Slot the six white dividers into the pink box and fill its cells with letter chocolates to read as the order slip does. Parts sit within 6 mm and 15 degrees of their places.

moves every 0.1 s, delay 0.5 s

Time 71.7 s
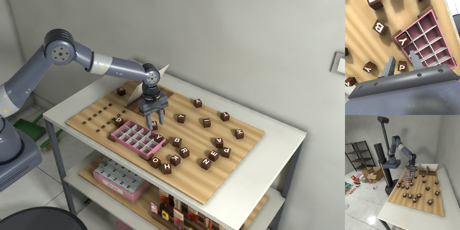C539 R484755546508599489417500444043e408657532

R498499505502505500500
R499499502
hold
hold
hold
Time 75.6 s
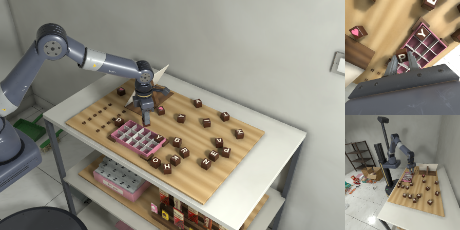C539 R474752549500600500537500407030e403651530

hold
R499500499
R499500499500500500500
hold
hold
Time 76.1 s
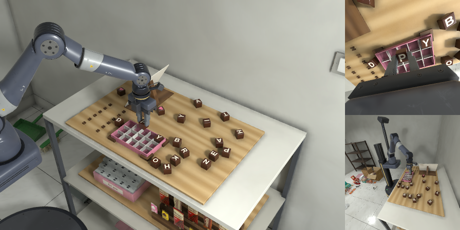C539 R472753546500600500579500438030e402649528

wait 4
R500503500
R500508499
R500511499
R500512499500500499500
R500512500
R499510500
R499508500
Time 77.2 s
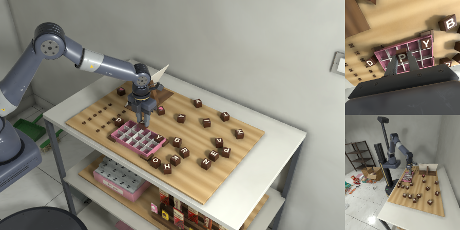C539 R472753546500600500581500441030e403649528

R499507500
R500506499
R501505499500500500504
hold
R500500499
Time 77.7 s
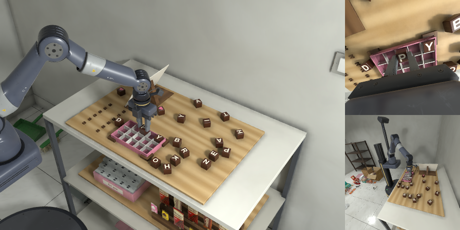C539 R472760546500600500581500441030e405652529

hold
R499500500
hold
hold
hold
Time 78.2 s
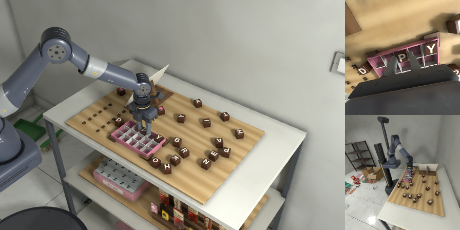C539 R472763546500600500581500441034e406654529

hold
R499494499
R499488499
R499482500
R499479500500500500510
R500484500
R500492499
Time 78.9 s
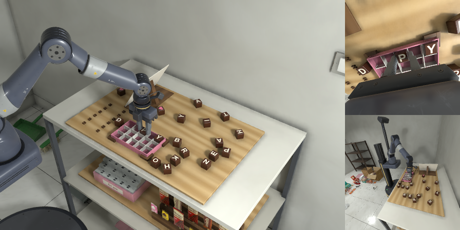C539 R472763546500600500581500441034e406654529

R499497499
R499498500
hold
hold
hold
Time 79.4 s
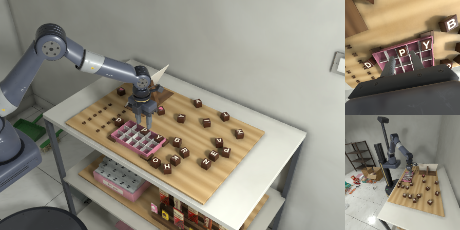C539 R472755546501600500581500441044e403650528

B500495500
B500487500
B500477500
B500468501
B500458501
B500451500
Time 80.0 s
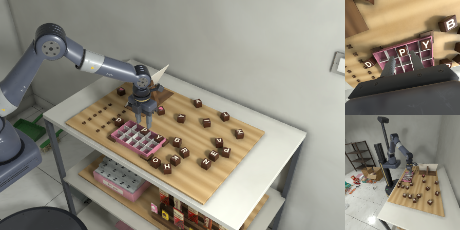C539 R472754546500600500581500441044e403650528

B501446500
B501440501
B501437501
B500432501
B500431501
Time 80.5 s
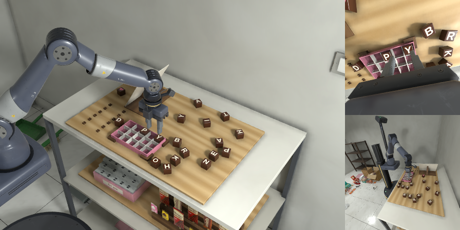C539 R486754536501600500581500441044e414650520

B500431501
B501433500
B501436500
B500441501
B500445501
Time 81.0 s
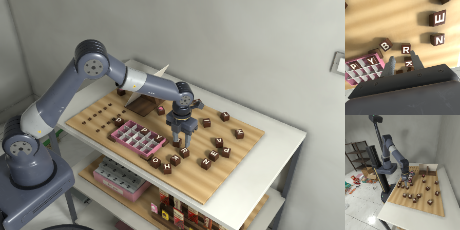C539 R513754517501600500581500441044e441650501

B500452501
B501459500
B501468500
B500478500
B500487501
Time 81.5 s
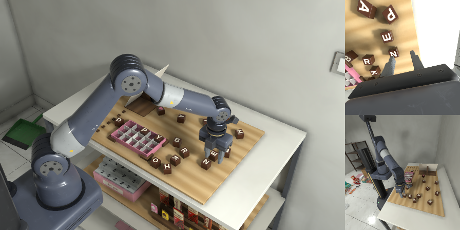C539 R542755497500600500581500442044e470650480

hold
hold
hold
hold
R501500505500502500500
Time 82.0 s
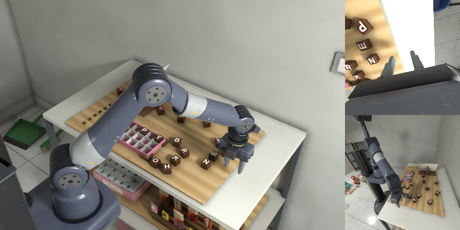C539 R557755487500600500581500442044e487650468

R502500513501505499500
R505500526502508499500
R508500537502512499500
R510501546502516498500
R511501552502518497500
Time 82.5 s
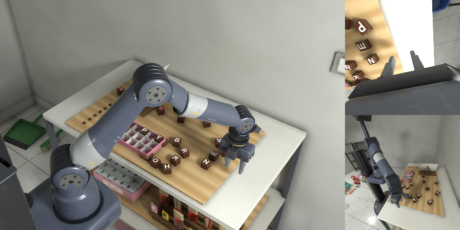C539 R557754487500600500581500441044e488650468

R512502554503518497500
R512502553503518497500
R512501552502518497500
R512501552502518497500
R511501548502516497500
